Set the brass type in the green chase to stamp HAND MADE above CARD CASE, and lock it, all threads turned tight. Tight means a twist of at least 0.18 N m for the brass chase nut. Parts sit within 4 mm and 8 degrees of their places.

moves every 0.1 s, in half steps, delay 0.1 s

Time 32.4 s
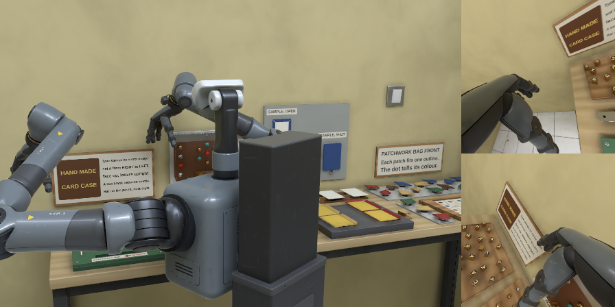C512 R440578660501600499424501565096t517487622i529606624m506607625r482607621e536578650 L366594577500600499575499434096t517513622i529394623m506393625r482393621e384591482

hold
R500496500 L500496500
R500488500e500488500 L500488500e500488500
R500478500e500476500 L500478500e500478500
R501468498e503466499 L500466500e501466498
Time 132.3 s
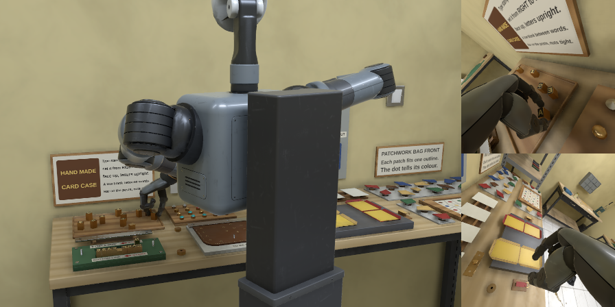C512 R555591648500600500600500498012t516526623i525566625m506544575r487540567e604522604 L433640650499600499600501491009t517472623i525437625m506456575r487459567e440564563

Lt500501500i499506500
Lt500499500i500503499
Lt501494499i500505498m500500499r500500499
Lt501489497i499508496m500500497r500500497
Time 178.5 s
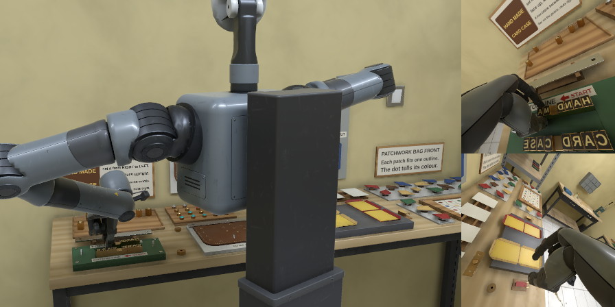C512 R554591648500600500600500498012t516526623i525566625m506544575r487540567e604522604 L412636579499600500565501424007t516471623i525439625m506455563r486458557e391559482

L484462532499508502500t500504500i500495500m500500502r500501502
L473470556498516506500t501503500m500501506r500501505e490482537
L463482579497524508500m500502507r500502506
L455490590497532512500t501500500m500501507r500501506
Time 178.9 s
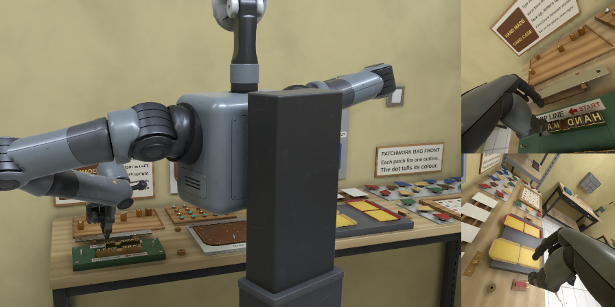C512 R554590648500600500600500498012t516526623i525566625m506544575r487540567e604522604 L407629588495600500557502418013t516474623i525434625m506456568r487459560e389556489

L455496595498538513500m500500505r500501505
L455498595500542514500m500499504
L453498594501544517500e501490565
L454498592502546518500
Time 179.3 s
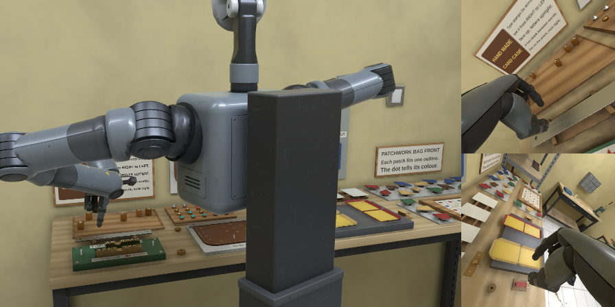C512 R554591648500600500600500498012t516526623i525566625m506544575r487540567e604522604 L397629608486599501531505405013t517474623i525434625m506456574r487460566e389555503

L453498594504546517500
L453500594505544515500
L454500592506542513500
L456502586506538513500e522476584
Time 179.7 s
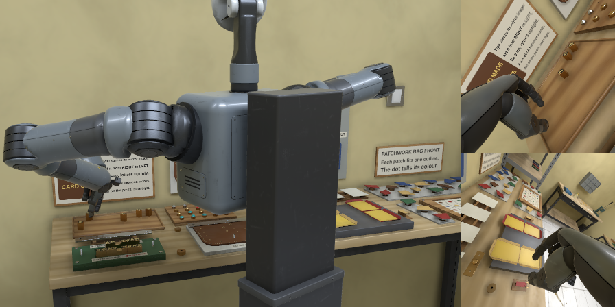C512 R554591648500600500600500498012t516526623i525566625m506544575r487540567e604522604 L387629629476597509498509400013t517474623i525434625m506456575r487460566e391552518

L458504580505532510500
L464506567505524508500
L472508554506516506500
L480512535504508505500e530498548
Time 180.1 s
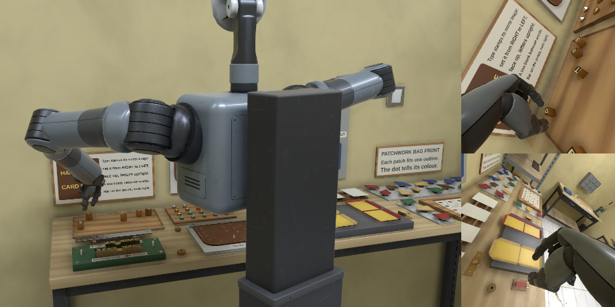C512 R554591648500600500600500498012t516526623i525566625m506544575r487540567e604522604 L379630645473594518476511404013t517474623i525434625m506456575r487460566e399546536

L488514518502504501500e520514528
L494512506
hold
hold
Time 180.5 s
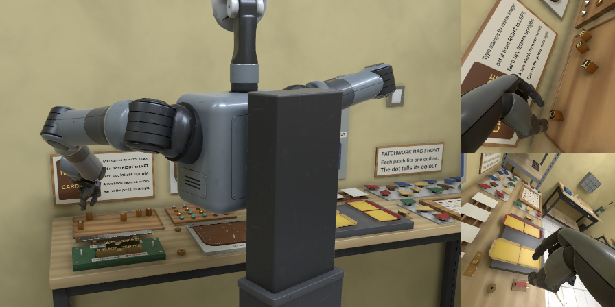C512 R554591648500600500600500498012t516526623i525566625m506544575r487540567e604522604 L377632649472594520473512404013t517474623i525434625m506456575r487460566e401548540

hold
L504508501
L507516500
L506524499501500503500
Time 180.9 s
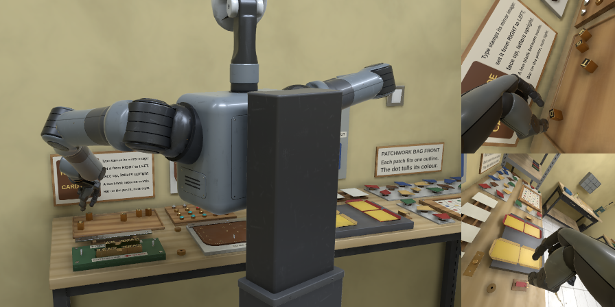C512 R555591648500600500600500498012t516526623i525566625m506544575r487540567e604522604 L377633649472594520473512404013t517474623i525434625m506456575r487460566e402549540

L504526501
L503526499
L499518502500498500500t500498500i500503500
L500512500t500495500i500505500
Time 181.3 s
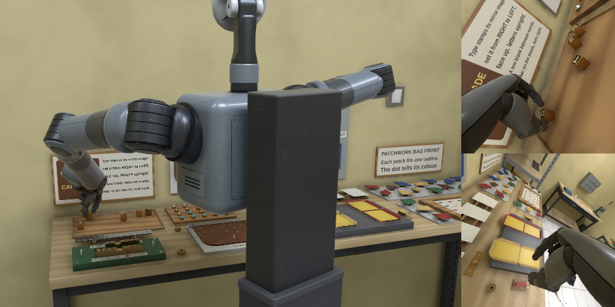C512 R554591648500600500600500498012t516526623i525566625m506544575r487540567e604522604 L378638649471594520473512404013t517474623i525434625m506456575r487460566e403553541

hold
Lt500496500i500505500
L500500500t500501500i499505500
Lt500499500i500502500
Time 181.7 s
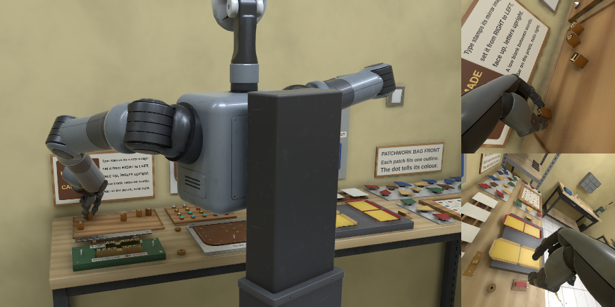C512 R554591648500600500600500498012t516526623i525566625m506544575r487540567e604522604 L378640649471594520474512404006t517470624i525439625m506456575r487460566e403553541

Lt501494498i500504498m500500499r500500499
Lt501489497i499507497m500500497r500500497
L498498499t501489497i499509497
L500488500m500500497r500500497
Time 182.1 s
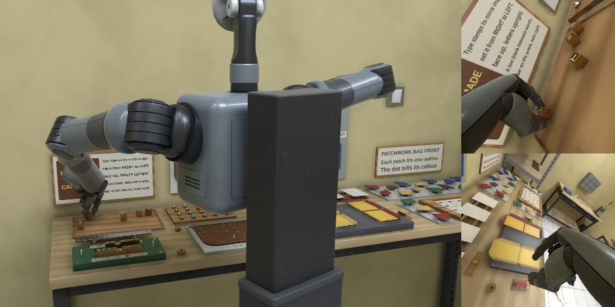C512 R554591648500600500600500498012t516526623i525566625m506544575r487540567e604522604 L378640649471594520474512404005t516469623i525440625m506456573r487460564e403553541

L501474498i499510497m500500497r500500497
L505454489500498500500m500500497r500500497
L512440474501494498500m500500497r500500497
L522450452501486498500
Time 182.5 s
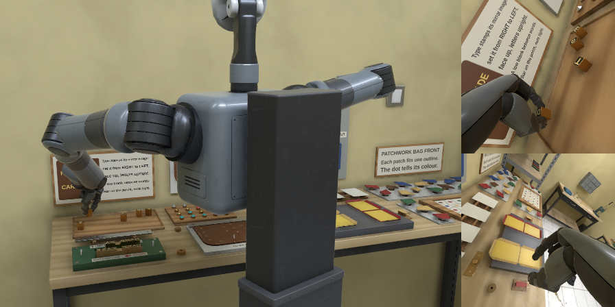C512 R555591649500600500600500498012t516526623i525566625m506544575r487540567e604522604 L379633647471594519475512404004t516469623i525440625m506456569r487460561e398550534

L528470432504480498500m500500497r500499498e458538399
L531482415506474499500
L537492403507466497500t503490498m500500497r500499498
L543498397507460497500
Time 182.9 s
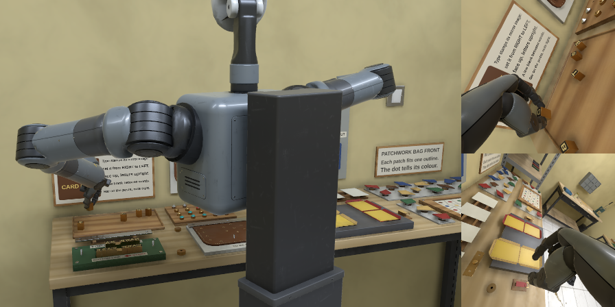C512 R554591648500600500600500498012t516526623i525566625m506544575r487540567e604522604 L385626632469593517491515401004t516469623i525440625m506456566r487459558e391559512

L545502394507456497500
L547502392508454498500m500499499r500498499e503530418
L546504389508454498500e506524428
L545506391506454499500e510522437
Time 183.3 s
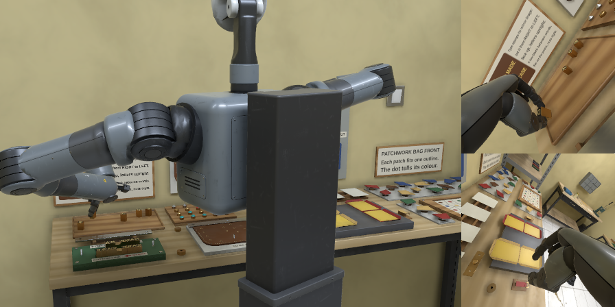C512 R554591648500600500600500498012t516526623i525566625m506544575r487540567e604522604 L394625609465593512524521405005t516469623i525440625m506455564r486458556e391565493

L547508392506456499500e513522447
L545510398504462501500e514522452
L542516406503470499500e514520457
L533522424502478501500e515518467
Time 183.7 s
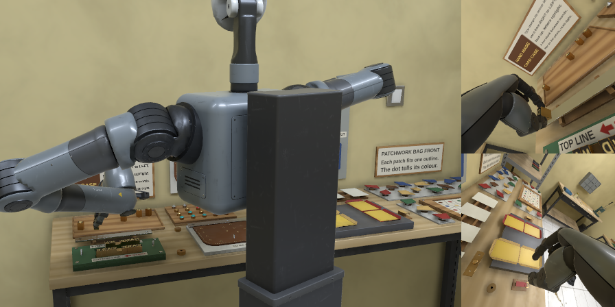C512 R554591648500600500600500498012t516526623i525566625m506544575r487540567e604522604 L403626587463593507550526418005t516469623i525440625m506455564r486457556e394569482

L522530448500486500500
L512532470498490499500
L506528487
L502520497
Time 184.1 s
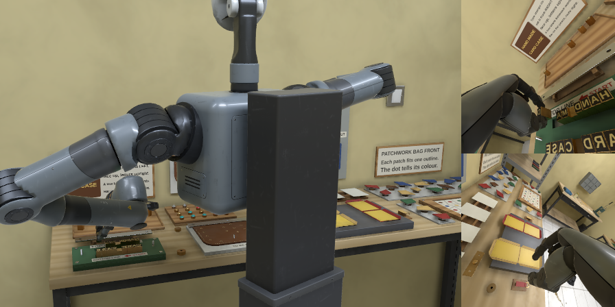C512 R554591648500600500600500498012t516526623i525566625m506544575r487540567e604522604 L407631577462593504559527424005t516469623i525440625m506455564r486457556e396573479

hold
hold
hold
L506504502502500501500
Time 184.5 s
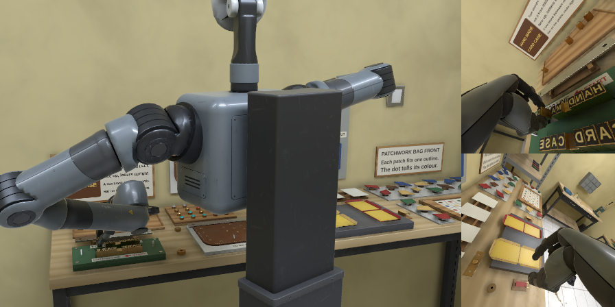C512 R554591648500600500600500498012t516526623i525566625m506544575r487540567e604522604 L407633577463593503559527423005t516469623i525440625m506455564r486457556e396573479

L511508502503498502500
L509508501503498502500
L504508501
L503506499
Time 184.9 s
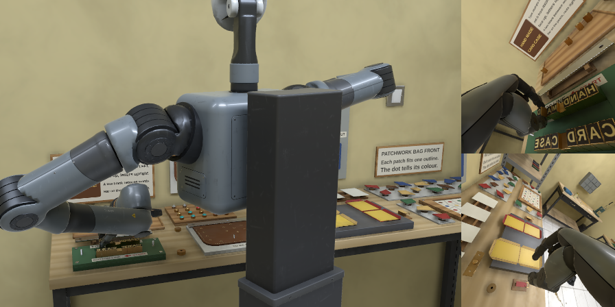C512 R555591648500600500600500498012t516526623i525566625m506544575r487540567e604522604 L409634577461592505559529425005t516469623i525440625m506455564r486457556e397576480

L501506498
L501504496
L501504496
L500504500495500497500
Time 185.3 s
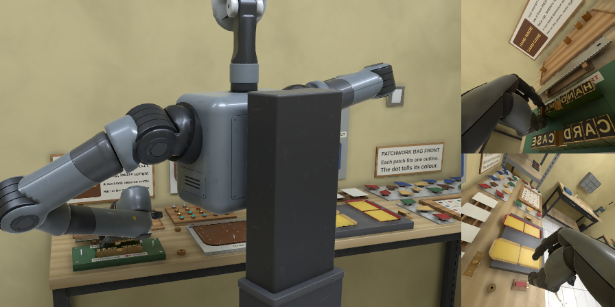C512 R554591648500600500600500498012t516526623i525566625m506544575r487540567e604522604 L409636576461592505559529425005t516469623i525440625m506455564r486457556e398576479

L499506504487500494500
L500506507483500494500
L500504507482500495500
L501502506486500496500
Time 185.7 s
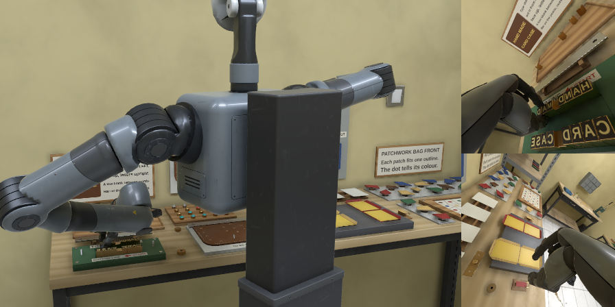C512 R554591648500600500600500498012t516526623i525566625m506544575r487540567e604522604 L409637577465594495560518422005t516468623i525440625m506455564r486457556e397576483

L502502504492500497500
hold
Lt502493498i499508497
Lt501498499i500503499
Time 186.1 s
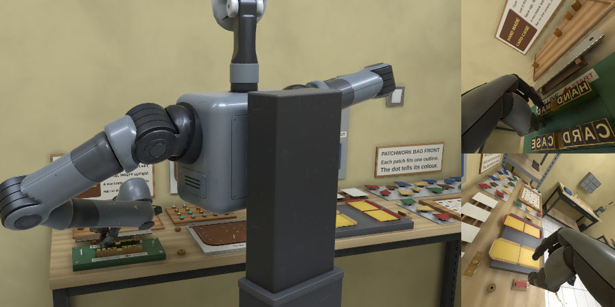C512 R554591648500600500600500498012t516526623i525566625m506544575r487540567e604522604 L409637578466594491560514421005t516468623i525440625m506455564r486457556e397577485

L502496501t500501500i500499500
L500488500t500501500i500499500e493490503
L501476503t500502500i500498500
L504466519501496498500t500502500i500498500
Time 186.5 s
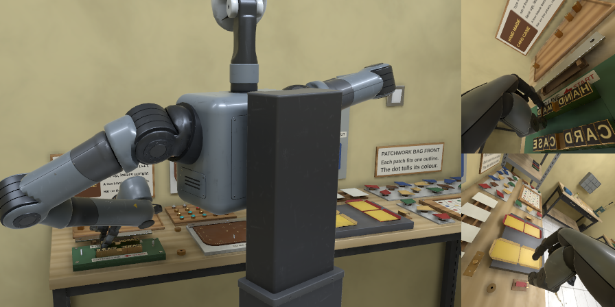C512 R554591648500600500600500498012t516526623i525566625m506544575r487540567e604522604 L410635578466594492560515421008t516470623i525438625m506455564r486457556e396575485

L507462540502492494500t501505500i501495500m500500502r500501502
L512470570504486491500t501503500m500501505r500501505
L517484592506480487500m500502507r500501505
L519492603509476482500m500501507r500501505e525532600
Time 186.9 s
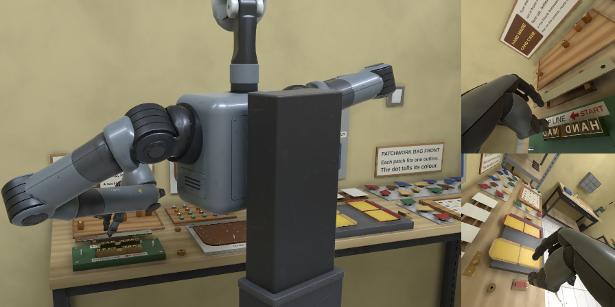C512 R554591648500600500600500498012t516526623i525566625m506544575r487540567e604522604 L412629591473596491569512428013t516474623i525433625m506456569r487458560e398580498

L519496606511472479500m500500506r500501505e531526599
L518498605514468478500r500501504e540524596
L519500603516466479500r500501503e547520593
L519498603518466480500e552512589
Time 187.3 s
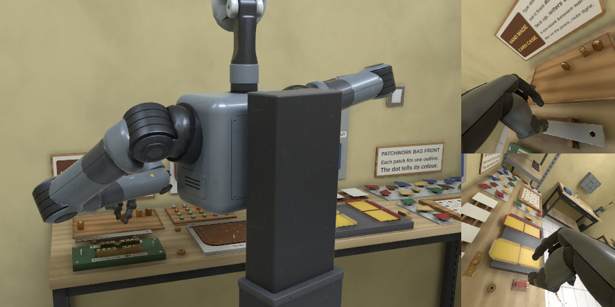C512 R554591648500600500600500498012t516526623i525566625m506544575r487540567e604522604 L417629614491599496585506447013t516474623i525433625m506456574r487459566e406585520

L518498605520466480500e554506585
L519500603520468480500e556498582
L520502601520468484500e560492580
L520502601520472487500e563482579
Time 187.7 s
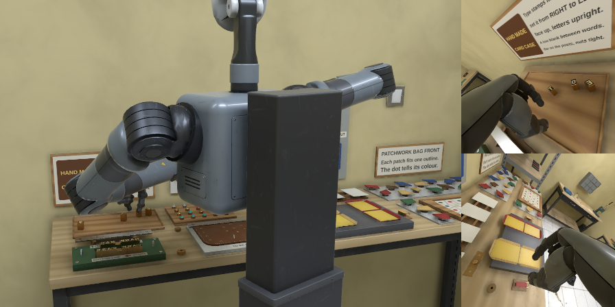C512 R554591648500600500600500498012t516526623i525566625m506544575r487540567e604522604 L422629637505600508595498470013t516474623i525433625m506456574r487460566e419585538

L519504596518476490500e563476575
L514510581514480493500
L511516564510486495500
L504518541507492497500
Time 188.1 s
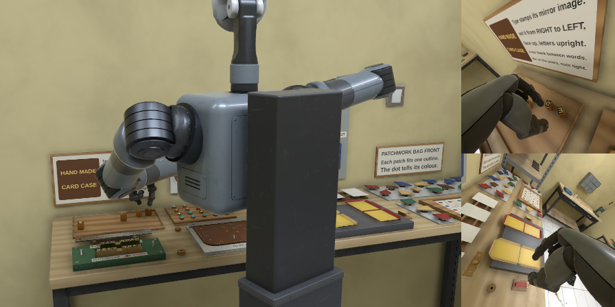C512 R555591648500600500600500498012t516526623i525566625m506544575r487540567e604522604 L426631655509598518599494484013t517474623i525433625m506456574r487460566e432579552

L501518517
L498512503
L497504501
L497500501502500501500
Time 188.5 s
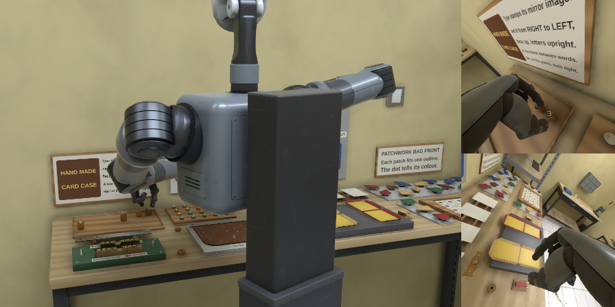C512 R554591648500600500600500498012t516526623i525566625m506544575r487540567e604522604 L426634658509598519599493485013t517474623i525433625m506456574r487460566e435578554

hold
L500502500
L499504504
L501508510
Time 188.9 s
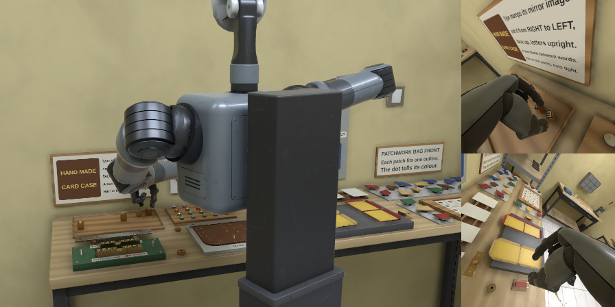C512 R554591648500600500600500498012t516526623i525566625m506544575r487540567e604522604 L426634658509598520599494485013t517474623i525433625m506456574r487460566e436578555

L504516512
L504522512503500499500e512490510
L501522506e504494505
L497518501t500498501i499504500e501496503
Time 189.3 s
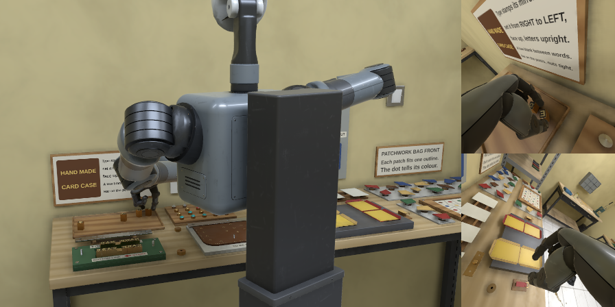C512 R555591648500600500600500498012t516526623i525566625m506544575r487540567e604522604 L426638660509597521599494485013t517474623i525433625m506456574r487460566e439576557

L498512499t500496501i499506500e499496502
L500504500t500495500i499506500e496494502
Lt500494500i499506500
Lt500499500i499506500
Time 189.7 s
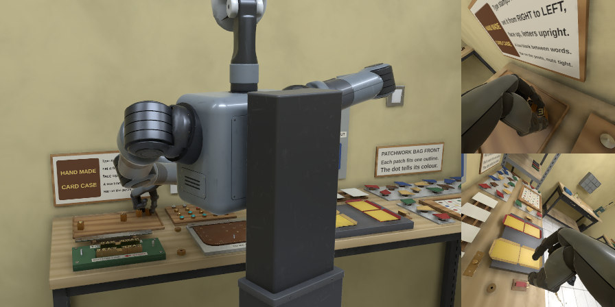C512 R555591648500600500600500498012t516526623i525566625m506544575r487540567e604522604 L426640660509597521599494485006t516470624i525439626m506456574r487460566e438576557

Lt501497499i500504499
Lt501493498i499506497m500500499r500500499
Lt501488497i499509496m500500497r500500497
L500498500t501488497i499510496
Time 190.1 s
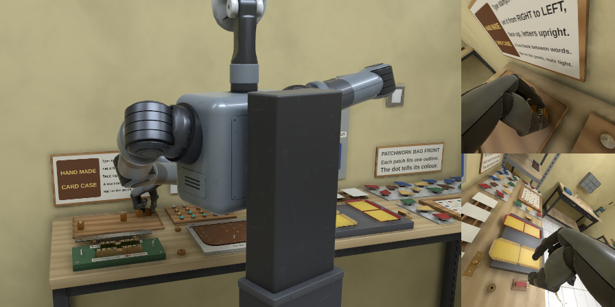C512 R554591648500600500600500498012t516526623i525566625m506544575r487540567e604522604 L426640660509597521599494485005t516470624i525441625m506456573r487460565e438576557

L500488500i499511496m500500497r500500497
L499474497t503488497m500500497r500500497
L498454489500502500500m500500497r500500497e457492486
L493440474500506500500e435494472
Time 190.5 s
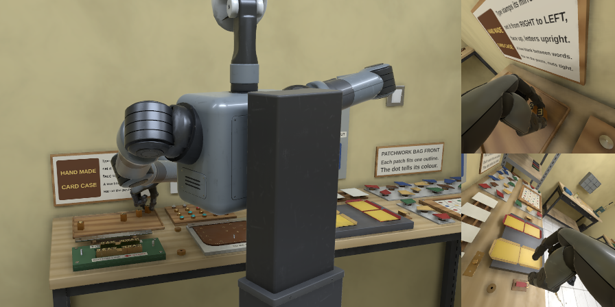C512 R555591648500600500600500498012t516526623i525566625m506544575r487540567e604522604 L426635660509597521599494485004t515469624i525441625m506456569r487460561e434575556

L483448441501512503500m500500497r500500497e414516442
L475466410501518503500e406538410
L468484391501524503500e408540388
L468494388502528504500t504489497m500500497r500499498e417528379
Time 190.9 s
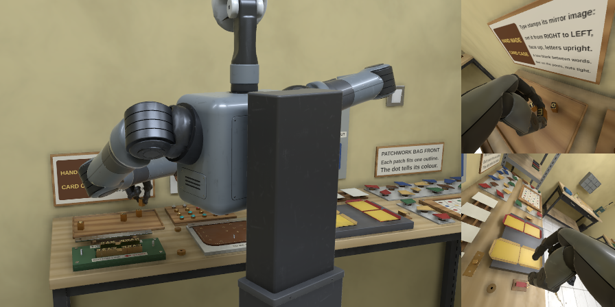C512 R554591648500600500600500498012t516526623i525566625m506544575r487540567e604522604 L421626643510597521596496473004t515469624i525441625m506456566r487460558e415580539

L469500387504532505500e424514372
L471502388504534505500e433502368
L471502388502534504500m500499499r500498499e444490366
L471504388502534504500e454478362
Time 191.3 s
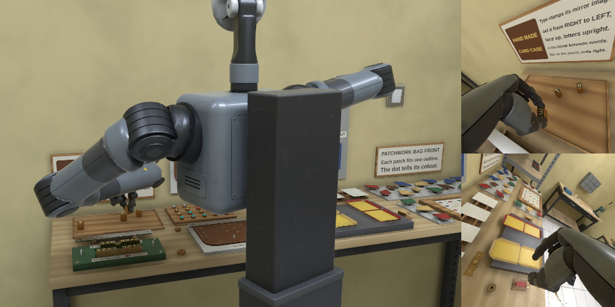C512 R554591648500600500600500498012t516526623i525566625m506544575r487540567e604522604 L415626619511597522587501451004t516469624i525441625m506456564r487458557e401581510

L469502387504534505500e463462359
L468502388505532503500e475448359
L469502389503530502500e486434364
L471504390503528502500e498424372
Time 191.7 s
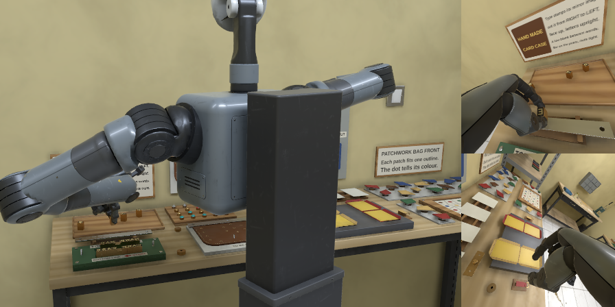C512 R554591648500600500600500498012t516526623i525566625m506544575r487540567e604522604 L408626596513597522573506432005t516469624i525441625m506455563r486457556e395571481

L475508400503524502500e506422392
L479514415502518501500
L484522440502512501500
L488528464500508500500
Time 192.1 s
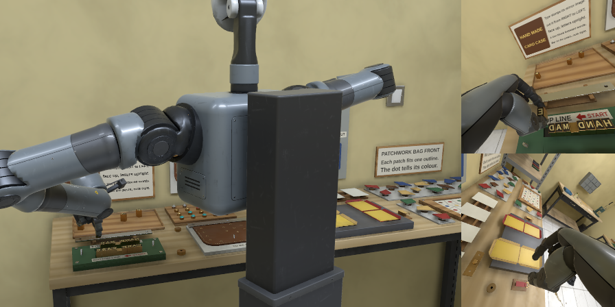C512 R554591648500600500600500498012t516526623i525566625m506544575r487540567e604522604 L404629577515596523562509422005t516469624i525441625m506455563r486457556e397558462

L494526484
L496520495
L500510500
hold
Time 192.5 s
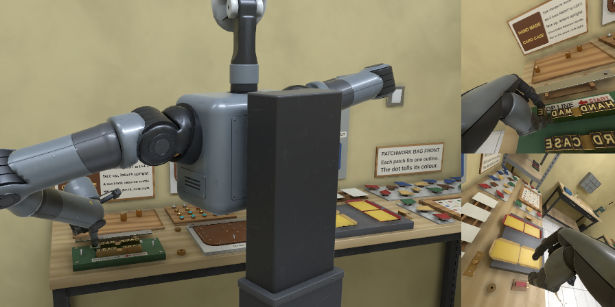C512 R554591648500600500600500498012t516526623i525566625m506544575r487540567e604522604 L403633575516596522561508421005t516469624i525441625m506455563r486457556e398558461

hold
L506504502503498499500
L509510504504496498500
L508510503
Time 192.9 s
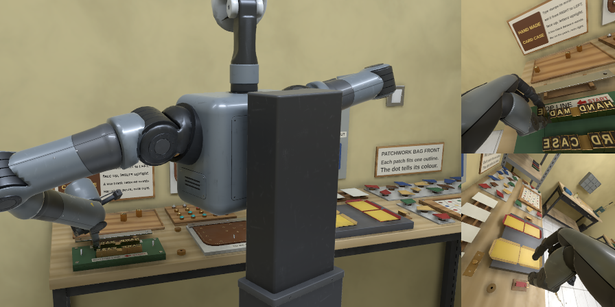C512 R555591648500600500600500498012t516526623i525566625m506544575r487540567e604522604 L404635575516596524562509422005t516469624i525441625m506455563r486457556e399561461

L504506501
L503506499
L501506498
L501504498
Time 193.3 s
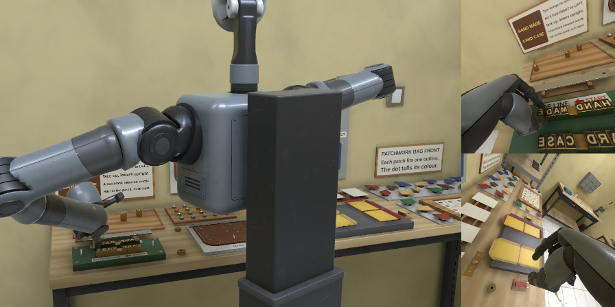C512 R554591648500600500600500498012t516526623i525566625m506544575r487540567e604522604 L405636576516596524562509422005t516469624i525441625m506455563r486457556e399562461

L499502497498498499500
L498504499494498498500
L498504503488500497500
L500506507483500494500
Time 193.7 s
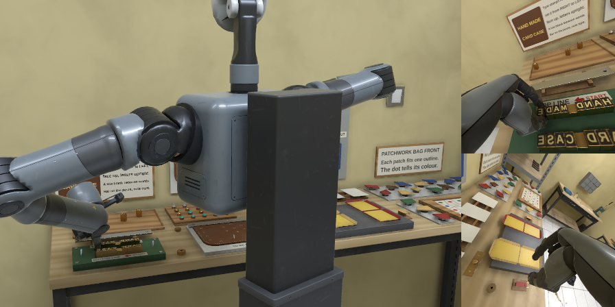C512 R554591648500600500600500498012t516526623i525566625m506544575r487540567e604522604 L405637575517596520563505423005t516469624i525441625m506455563r486457556e398562463

L500506507483500494500
L501502506486500496500
L502500504492500497500
hold
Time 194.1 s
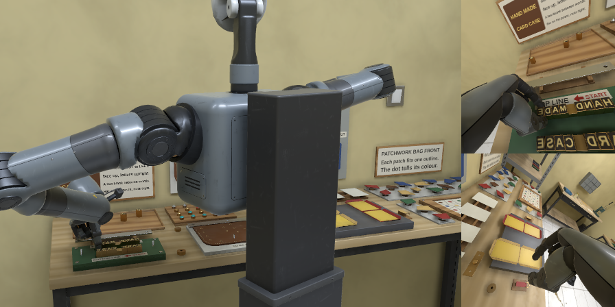C512 R554591648500600500600500498012t516526623i525566625m506544575r487540567e604522604 L405638576521597510563494423005t516469624i525441625m506455563r486457556e396561467

Lt502491498i499508498
Lt501497499i500503499
L500496500t500501500i500499500
L500484500t500502500
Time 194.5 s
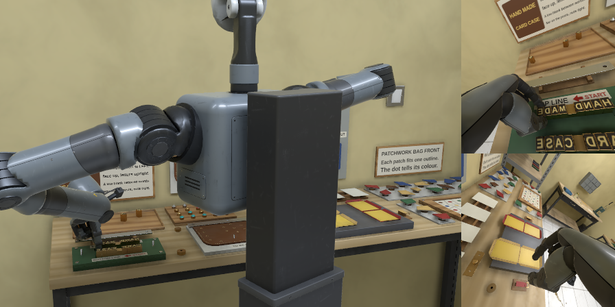C512 R554591648500600500600500498012t516526623i525566625m506544575r487540567e604522604 L405638576521597510563494423006t516470624i525440625m506455563r486457556e395561467

L500468500t500502500i500499500
L500450500t500502500i500498500
L501440498t501504500i501494500m500501502r500501502
L501446498t501502500m500500506r500502506e495458497
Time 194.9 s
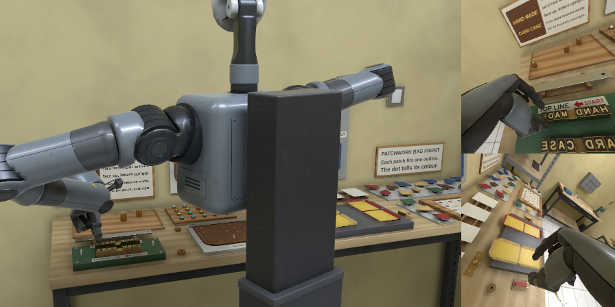C512 R554591648500600500600500498012t516526623i525566625m506544575r487540567e604522604 L405628576521597510563495423011t516473624i525437625m506455564r486457557e395554466

L500460500i500497500m500500506r500503507e496466499
L500478500m500500506r500502506
Lm500500505r500500505
Lm500501505
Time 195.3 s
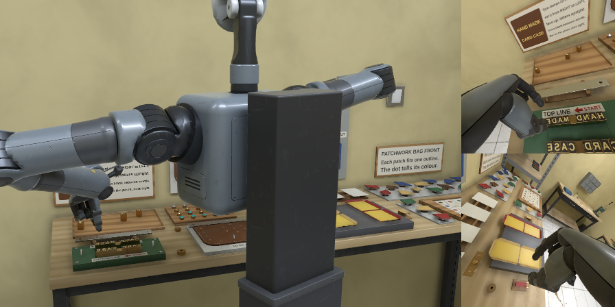C512 R554591648500600500600500498012t516526623i525566625m506544575r487540567e604523604 L405622576521597510563494423013t517474624i525434625m506456572r487460565e394550466

hold
Lr500500501 B499500499
B490500491
B477500478
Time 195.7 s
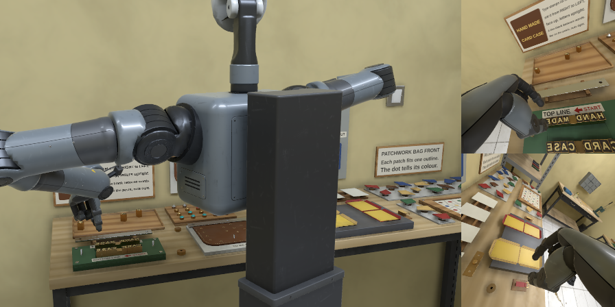C512 R557591647500600500600500497012t516526623i525566625m506544575r487540567e606522601 L406623577522597510562494422012t517474624i525434625m506457575r487460567e394550467

L507496497 B468501471
B469500478
L504496493 B482500491
hold
